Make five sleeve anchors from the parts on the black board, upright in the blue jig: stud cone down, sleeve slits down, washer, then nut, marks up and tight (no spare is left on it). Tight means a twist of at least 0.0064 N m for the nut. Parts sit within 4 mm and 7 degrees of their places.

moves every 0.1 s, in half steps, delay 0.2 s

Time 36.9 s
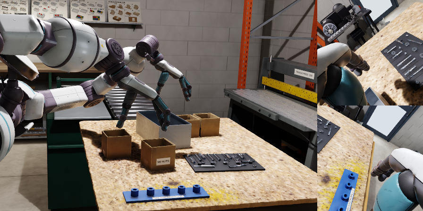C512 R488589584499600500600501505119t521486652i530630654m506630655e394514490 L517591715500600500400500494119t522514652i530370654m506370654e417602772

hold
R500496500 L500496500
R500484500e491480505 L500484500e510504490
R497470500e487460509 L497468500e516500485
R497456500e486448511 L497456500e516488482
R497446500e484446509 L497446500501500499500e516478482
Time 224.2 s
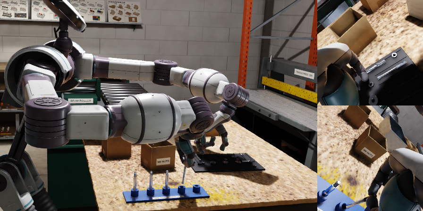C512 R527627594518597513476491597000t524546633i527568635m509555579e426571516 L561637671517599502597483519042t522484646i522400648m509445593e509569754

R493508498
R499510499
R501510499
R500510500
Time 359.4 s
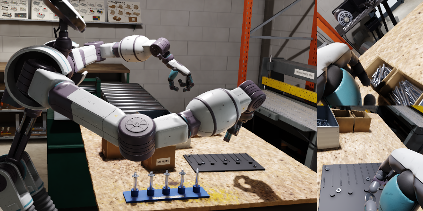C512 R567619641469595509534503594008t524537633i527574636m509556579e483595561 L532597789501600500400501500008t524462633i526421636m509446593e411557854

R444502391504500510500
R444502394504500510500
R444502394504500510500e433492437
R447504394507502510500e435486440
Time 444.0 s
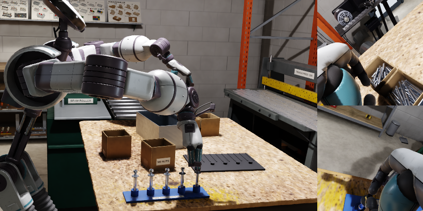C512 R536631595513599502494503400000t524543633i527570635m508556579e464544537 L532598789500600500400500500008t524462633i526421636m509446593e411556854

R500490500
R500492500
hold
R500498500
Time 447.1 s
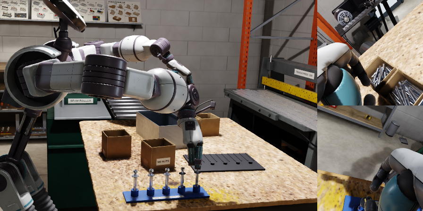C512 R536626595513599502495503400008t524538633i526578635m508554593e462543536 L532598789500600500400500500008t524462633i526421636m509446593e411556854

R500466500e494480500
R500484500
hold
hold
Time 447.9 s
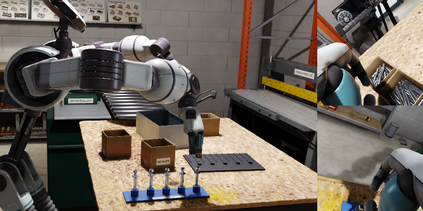C512 R536619595513599502495503400008t524538633i526579636m508554593e461539536 L532598789500600500400500500008t524462633i526421636m509446593e411557854

Rt501459518i497542514
Rt499462510i499534504
Rt497473500i500515499
Rt497487497i500506498
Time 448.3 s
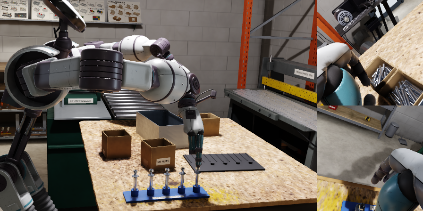C512 R536619595513599502495503400070t525499655i522623655m508554593e461539536 L532598789500600500400500500008t524462633i526421636m509446593e411557854

hold
hold
hold
hold
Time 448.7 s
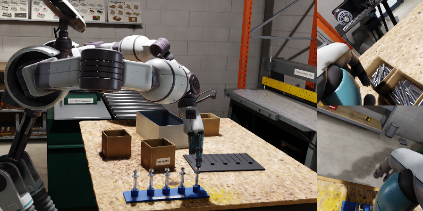C512 R536619595513599502495503400085t522486652i522629653m508554593e461539536 L532598789500600500400500500008t524462633i526421636m509446593e411557854

hold
R496506501500488506500t500508502i500491502
R490514501498478510500t500511502i500487502
R486520500495472513500t500513501i500486501
R484520498495468513500t500512500i500489500
R486518500497472511500t499510500i500490500
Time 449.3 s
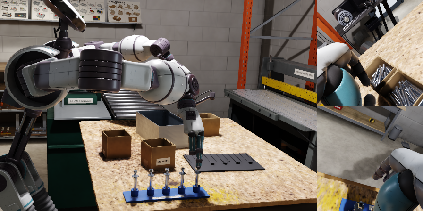C512 R535621595508600503505502400071t522495654i522618655m508554593e460540535 L532598789500600500400500500008t524462633i526421636m509446593e411557854

R489512500497480508500t499509500i500490500
R494506500498490504500t500510500i500489500
R500502500t500510500i500489500
Rt500509500i500489500
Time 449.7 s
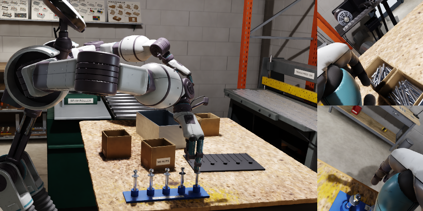C512 R531624595500600500523501403051t521508654i522605655m508554593e459541534 L532597789500600500400500500008t524462633i526421636m509446593e411557854

Rt500509500i501490500
Rt500509500i501490500
Rt500509500i501489500
Rt500510500i501489500
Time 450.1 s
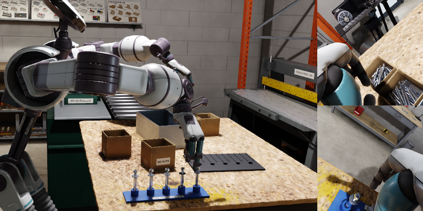C512 R532624595500600501523501403033t521519654i522591655m508554593e459541534 L532598789500600500400500500008t524462633i526421636m509446593e411557854

Rt500511500i500495500
Rt500511500i500495500
Rt500502499i500496499
Rt501509497i502487497m500500497
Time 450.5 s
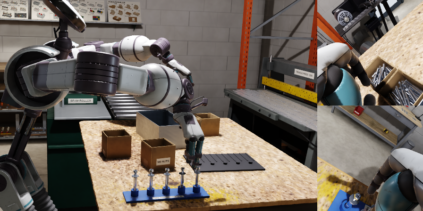C512 R532624595500600501523501403017t521530654i523580655m508554593e459541534 L532598789500600500400500500008t524462633i526421636m509446593e411557854

Rt500502500i500499500m500501500
Rt500502500m500500501
Rt499498501
Rt500506498i501493498m500500499
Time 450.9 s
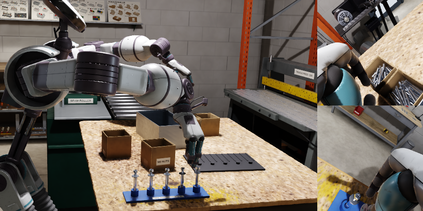C512 R532624595500600501523501403004t522539652i524572653m509554591e459541534 L532598789500600500400500500008t524462633i526421636m509446593e411557854

Rt500499500i500501500m500501500
Rt501505499i501496499m500500499
Rt501509498i501493498m500500496
Rt501511497i502490497
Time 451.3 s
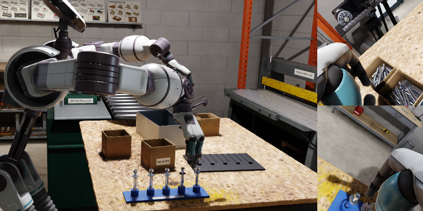C512 R532624595500600501523501403005t522539652i524574654m509555592e459541534 L532598789500600500400500500008t524462633i526421636m509446593e411557854

Rt500507498i501494498m500500496
Rt499491503i498511503m500500503
R500504500m500500505
R501510501499500501500m500499504e507492507
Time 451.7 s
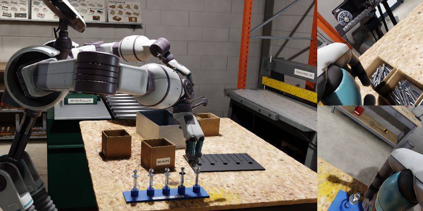C512 R532624595500600501523501403000t522548650i526566652m509555588e459541534 L532598789500600500400500500008t524462633i526421636m509446593e411557854

R501514501m500500502e507496504 Le500500500
R501516501
R496522498
R501506499
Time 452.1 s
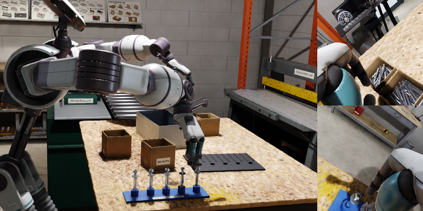C512 R532626595499600500523500403007t522539653i523577655m509554593e460542535 L532598789500600500400500500008t524462633i526421636m509446593e411557854

R502508490
R508506479
R515500478
R522500488
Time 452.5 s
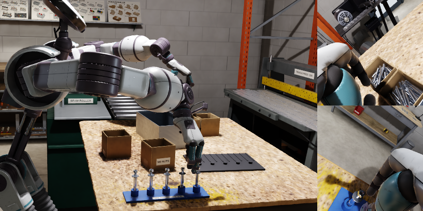C512 R532629594499600500523500403007t522538653i523578655m509554593e459542534 L532598789500600500400500500008t524462633i526421636m509446593e411557854

R523500501
R521500511
R521500511e517490515
R521500502t500501500
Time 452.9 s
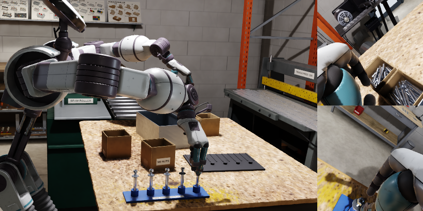C512 R536629592499600500523500403007t521538653i523578655m509554593e461543535 L532597789500600500400500500008t524462633i526421636m509446593e411557854

R521498499
R518504505
R512500519t501504499
R497500535
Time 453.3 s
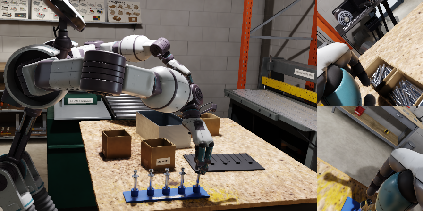C512 R540629593499600500523500403009t521536654i523578655m509554593e463541537 L532598790500600500400500500008t524462633i526421636m509446593e411556854

R482500536t500501500
R475498520t500499500
R477500502
R480500491
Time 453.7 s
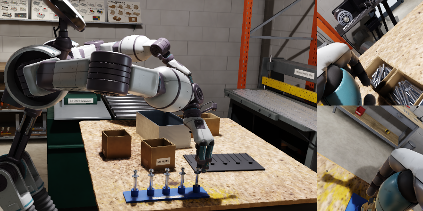C512 R539629599499600500523500403006t521540653i523578655m509554593e466542539 L532598789500600500400500500008t524462633i526421636m509446593e411556854

R483502491e488496490
R482500498i500499500e492494494
R482500501
R482496495
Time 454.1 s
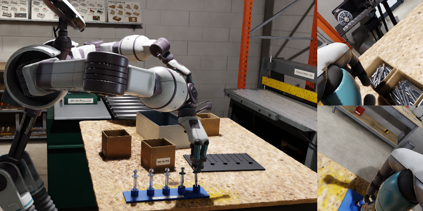C512 R536629598499600500523500403007t521539653i523579655m509554593e464542538 L532597789500600500400500500008t524462633i526421636m509446593e411556854

R488498478i500497499
R500500462i500499500
R512502464
R521502478
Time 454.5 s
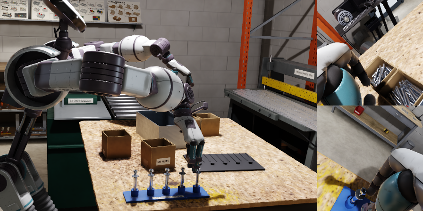C512 R532628597499600500523500403007t521539653i523577655m509554593e461542535 L532598790500600500400500500008t524462633i526421636m509446593e411556854

R524500499
R521500513
R519500512e518488516
R523500501e511494509
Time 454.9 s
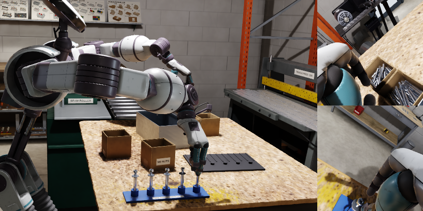C512 R536629592499600500523501403007t521538653i523577655m509554593e461543535 L532597789500600500400500500008t524462633i526421636m509446593e411556854

R523498498e508498506
R517504503t502504500e514498512
R511498520
R496502537t501503500
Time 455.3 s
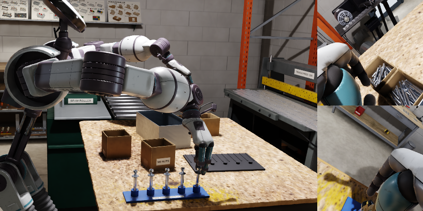C512 R540629593499600500523500403009t521536653i523577655m509554593e463541537 L532598790500600500400500500008t524462633i526421636m509446593e411556854

R483502538t500500499
R478498521t500499500
R477498502
R479500489
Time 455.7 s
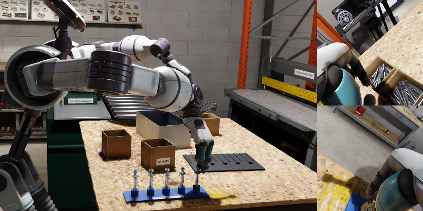C512 R539629600499600500523500403006t522540653i523577655m509554593e466541540 L532598790500600500400500500008t524462633i526421636m509446593e411556854

R482502490
R482502498
R480500502i500498499
R480498497
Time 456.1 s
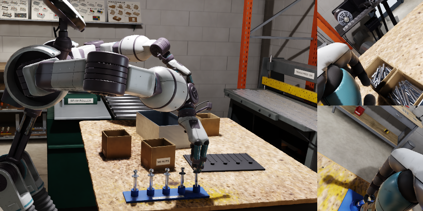C512 R535629598499600500523500403008t522539653i523579656m509554593e464542537 L532597789500600500400500500008t524462633i526421636m509446593e411556854

R486498494
R495500494
hold
hold
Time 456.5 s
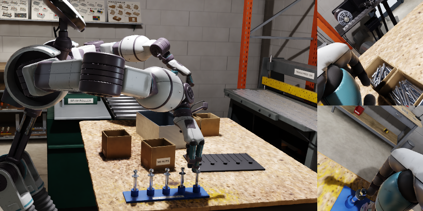C512 R532628598499600500523500403007t522539653i524577655m509554593e462542536 L532598790500600500400500500008t524462633i526421636m509446593e411556854

hold
hold
hold
R504500477e488494493
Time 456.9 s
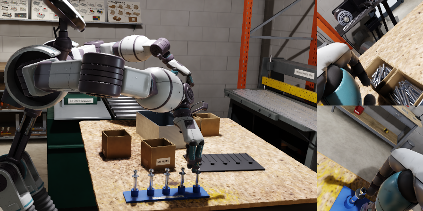C512 R532629597499600500523500403007t522539653i524577655m509554593e462542536 L532598789500600500400500500008t524462633i526421636m509446593e411556854

R510502461
R517500468
R520502486
R524498505
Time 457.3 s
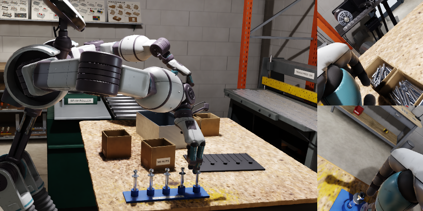C512 R533628593499600500523500403007t522539653i524577655m509554593e459542534 L532597790501600500400501500008t524462633i526421636m509446593e411555854

R521500513
R520500509
R521500499i500501500
R521500499t501503499
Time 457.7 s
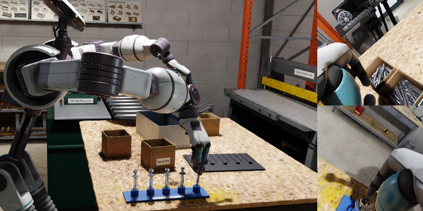C512 R538629593499600500523500403008t520537654i524577655m509554593e462542536 L532598790500600500400500500008t524462633i526421636m509446593e411556854

R517502509
R505502526t501504499e519490518
R490500539t500501500
R481496532t500499500
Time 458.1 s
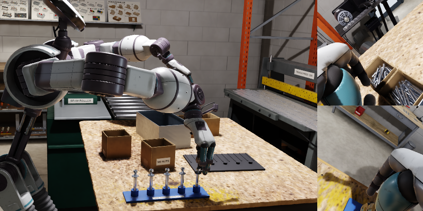C512 R541629594499600500523500403007t521539653i524578654m509554593e465541539 L532597789500600500400500500008t524462633i526421636m509446593e411556854

R474500513
R477500496
R483502488
R483502494
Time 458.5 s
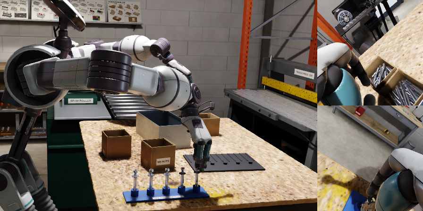C512 R538628600499600500523500403007t522539653i524578655m509554593e466541540 L532598790500600500400500500008t524462633i526421636m509446593e411556854

R480500502i500498500
R482498501
R485498490i500497500
R492500471
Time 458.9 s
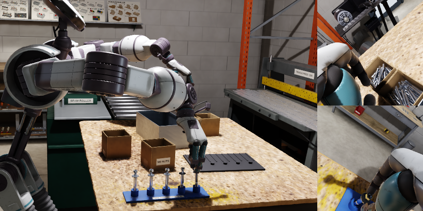C512 R534629598499600500523500403008t521539653i523580655m509554593e463542537 L532598789500600500400500500008t524462633i526421636m509446593e411556854

R504502458
R515502467e486500488
R523500487i500501500e504492504
R522500506
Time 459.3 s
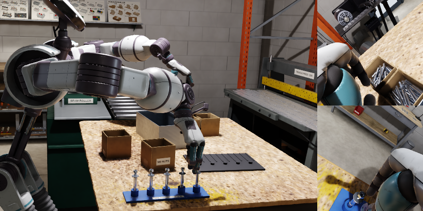C512 R533629593499600500523500403007t521539653i523577655m509554593e459543534 L532598790500600500400500500008t524462633i526421636m509446593e411556854

R525490515
R518508508
R523500498
R521500499t502502500
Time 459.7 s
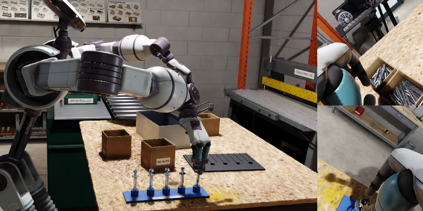C512 R537629593499600500523500403008t520538653i524577655m509554593e461542536 L532597790500600500400500500008t524462633i526421636m509446593e411556854

R517502509t502504500
R503500527t501504500
R490498539t500501500
R481498532e511496509
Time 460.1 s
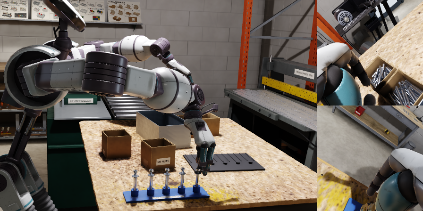C512 R542629594499600500523500403007t522539653i524578655m509554593e465542538 L532597789500600500400500500008t524462633i526421636m509446593e411556854

R477500513t499499500e499496499
R477502496e488498490
R483496488
R482502492i500499500
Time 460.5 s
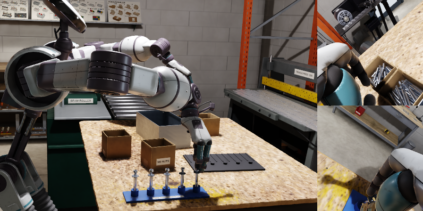C512 R538629600499600500523500403007t522539653i524578655m509554593e465541539 L532598790500600500400500500008t524462633i526421636m509446593e411557855

R479504501
R482498501
R486498491i500497499
R492500471i500499499
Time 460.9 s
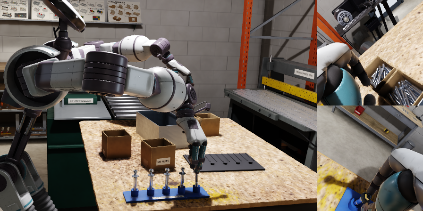C512 R534629598499600500523500403007t521539653i523579655m509554593e463542537 L532598789500600500400500500008t524462633i526421636m509446593e411556854

R504500458
R515502467i500501500
R523502487e503492503
R524500508e517488515
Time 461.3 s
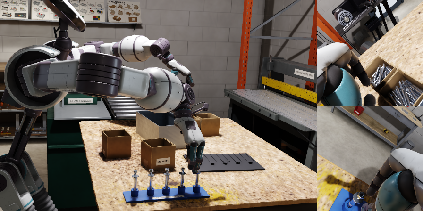C512 R533629592499600500523500403006t521539653i524577654m509554593e459543533 L532597789500600500400500500008t524462633i526421636m509446593e411556854

R522498515e517496512
R520500509t501500500e512502507
R520502498e511498509
R521498499t502502500e510498507
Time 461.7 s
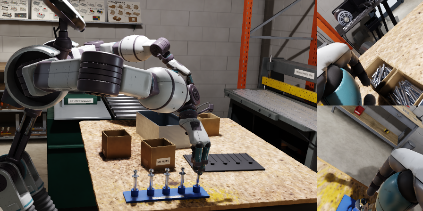C512 R538629593499600500523500403008t520538653i524577654m509554593e462542536 L532598790500600500400500500008t524462633i526421636m509446593e411557854

R518500508e515496513
R505504526t502503499
R492498541t501501499
R479498533t499500500
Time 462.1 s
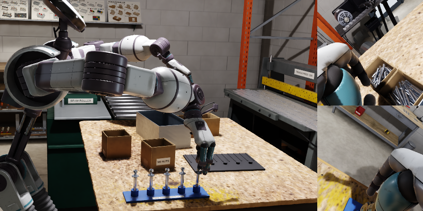C512 R541629594499600500523500403007t522539654i524577654m509554593e465541539 L532598789500600500400500500008t524462633i526421636m509446593e411556854

R476498512
R479500495
R483502488
R483502494
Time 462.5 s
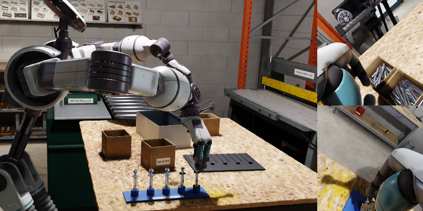C512 R538629600499600500523500403007t521539653i524578655m509554593e465542539 L532598790500600500400500500008t524462633i526421636m509446593e411556854

R480500502
R480498499i500498500
R483498494i500497500e488494493
R489500494 Le500502500
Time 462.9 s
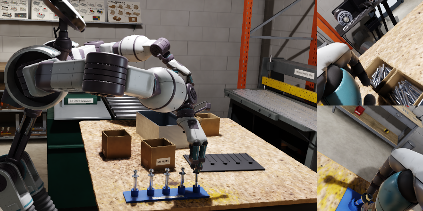C512 R534629598499600500523500403008t521539653i523579655m509554593e463542537 L532598789500600500400500500008t524462633i526421636m509446593e411556854

R496500496
Ri500501500
Ri500501500
hold
